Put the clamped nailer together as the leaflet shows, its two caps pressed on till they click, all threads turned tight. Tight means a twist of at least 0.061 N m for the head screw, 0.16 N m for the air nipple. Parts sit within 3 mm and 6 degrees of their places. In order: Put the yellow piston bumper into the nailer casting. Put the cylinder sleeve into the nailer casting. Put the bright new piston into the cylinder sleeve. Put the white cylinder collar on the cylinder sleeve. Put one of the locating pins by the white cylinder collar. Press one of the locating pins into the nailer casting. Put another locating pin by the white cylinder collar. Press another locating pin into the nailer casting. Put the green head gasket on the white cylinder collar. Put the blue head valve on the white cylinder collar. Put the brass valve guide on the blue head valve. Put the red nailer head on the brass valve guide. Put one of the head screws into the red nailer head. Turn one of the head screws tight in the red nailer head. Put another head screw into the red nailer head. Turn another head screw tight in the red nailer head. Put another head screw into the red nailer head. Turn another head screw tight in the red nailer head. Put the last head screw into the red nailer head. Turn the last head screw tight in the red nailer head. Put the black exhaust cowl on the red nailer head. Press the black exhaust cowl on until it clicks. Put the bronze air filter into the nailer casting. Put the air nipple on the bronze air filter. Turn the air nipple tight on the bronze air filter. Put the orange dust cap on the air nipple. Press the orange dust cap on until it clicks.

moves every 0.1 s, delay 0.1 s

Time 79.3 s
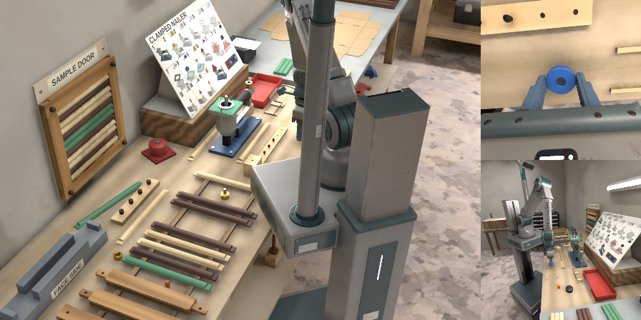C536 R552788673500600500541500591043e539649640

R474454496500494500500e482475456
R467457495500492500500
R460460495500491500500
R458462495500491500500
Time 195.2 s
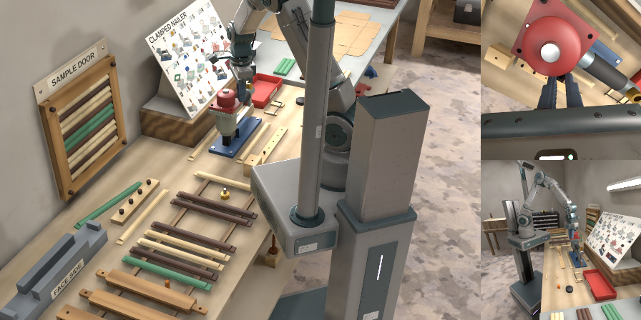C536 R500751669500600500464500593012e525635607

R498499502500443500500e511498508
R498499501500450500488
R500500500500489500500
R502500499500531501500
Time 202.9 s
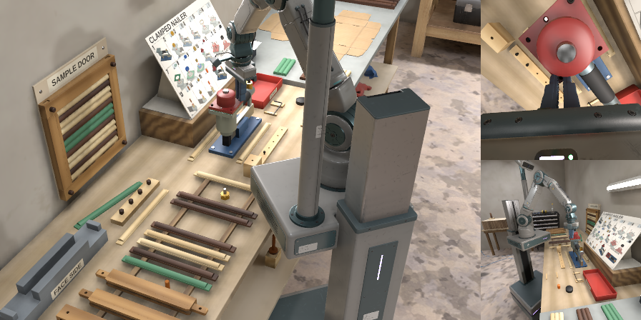C536 R500751669500600500455500589006e527635608

R501500498500558500500e484505488
R500500499500550500510
R501500500500511500506
R501500502500469500500
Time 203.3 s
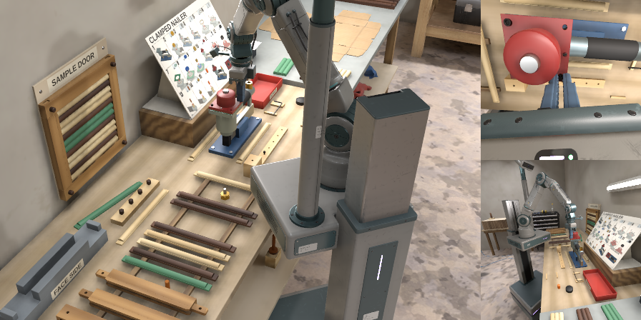C536 R500751668500600500533500594006e521636603

R501501501500447500500
R499500502500442500500e512496510
R499500502500442500500
R499500502500442500500
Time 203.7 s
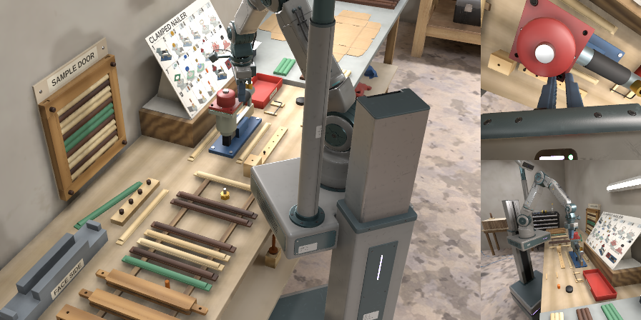C536 R500751669500600500464500593012e527635608

R499499502500443500500
R499499501500450500488e510499506
R499500500500489500500
R501500499500531500500
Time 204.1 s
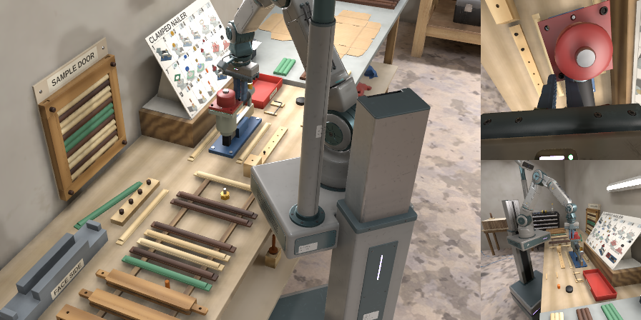C536 R500751669500600500413500549007e530634611

R502500498500553500500
R502500498500557500500e486502489
R501500498500558500500
R501500498500558500500
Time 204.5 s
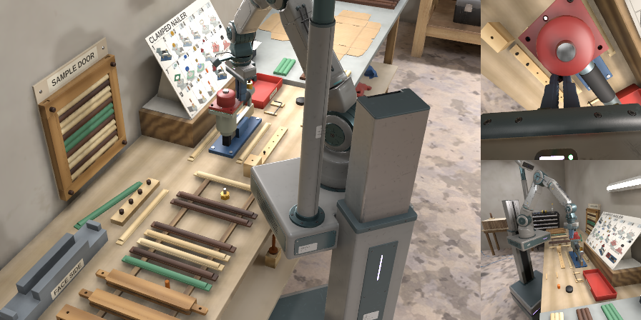C536 R500751669500600500455500589006e527635608

R500500498500557500500
R500500499500550500510e485505489
R500500500500512500506
R500500501500470500500
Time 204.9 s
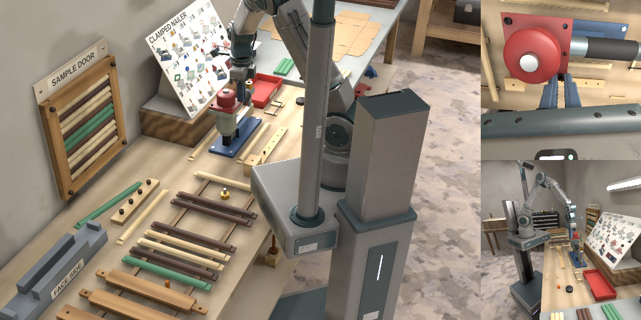C536 R500751668500600500532500595016e521636603

R501500503500447500500
R500500503500442500500
R499500502500442500500e511497510
R499500502500443500500
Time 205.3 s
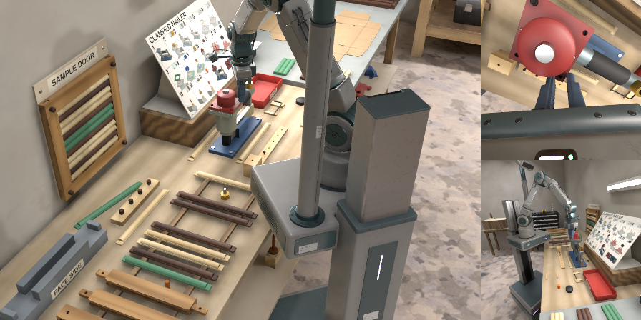C536 R500751669500600500474500597013e526635607

R498500501500443500500
R498500501500450500488
R500499500500487500500
R502499499501528500500e493501493
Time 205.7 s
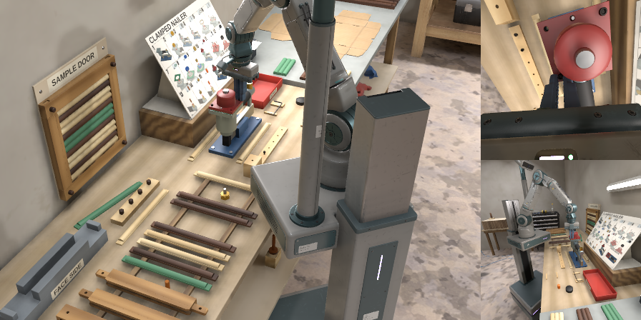C536 R500751669500600500413500549007e530634611

R502499498501550500500
R502499498500554500500
R501499498500555500500
R501499498500555500500e486503489
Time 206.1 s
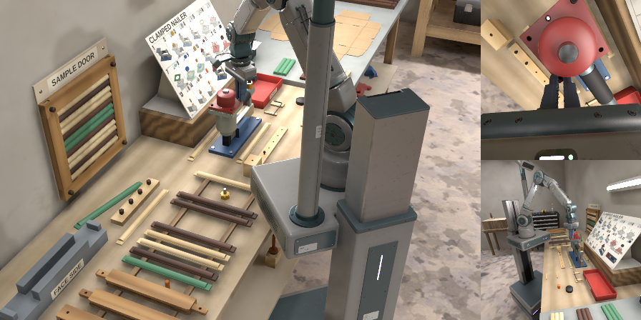C536 R500751669500600500451500587007e527635608

R500499498500554500500
R500499498500550500500
R500500499500532500500
R500500500500513501500
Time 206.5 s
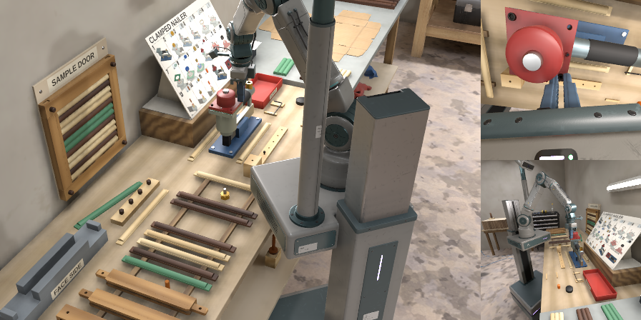C536 R500751668500600500525500597007e522636604

hold
hold
R500500501500500500510
R500500501500500500506
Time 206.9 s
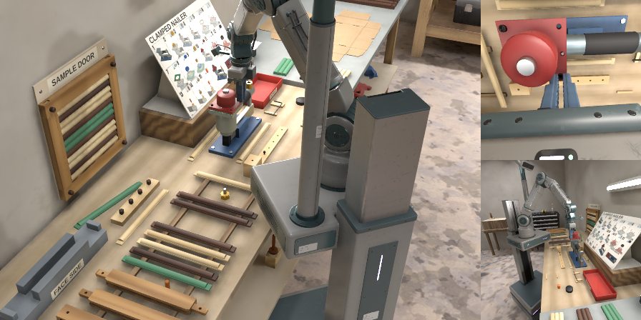C536 R500751668500600500536500593006e521636603

R500500500500498500500
R500500500500489499500e500500500
R501499500500480500500
R501492501500484500500
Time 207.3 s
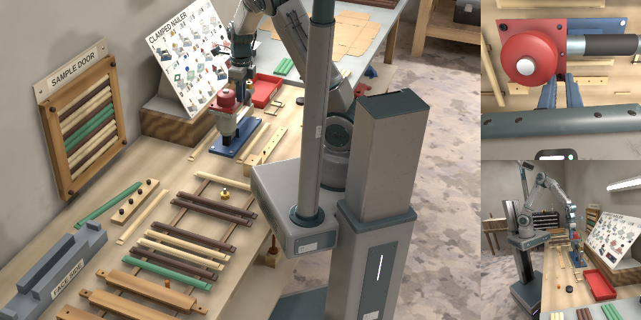C536 R500751668500600500530500595012e521636604

R501482501500493500500
R500472500
R501472498500501500508
R510494491500505500500
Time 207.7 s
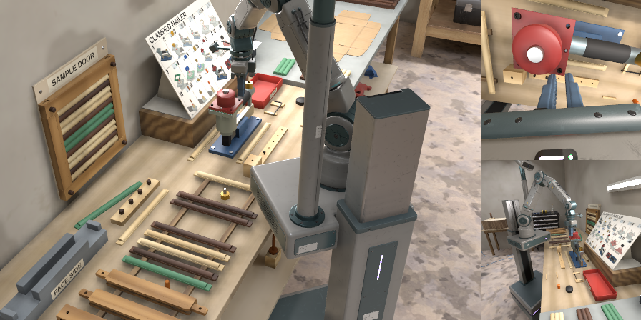C536 R501744668500600500516500599012e526633602

R519522483500510500500e500499495
R523541480500511500500e492504502
R521547481500511500500
R521549482500510500500
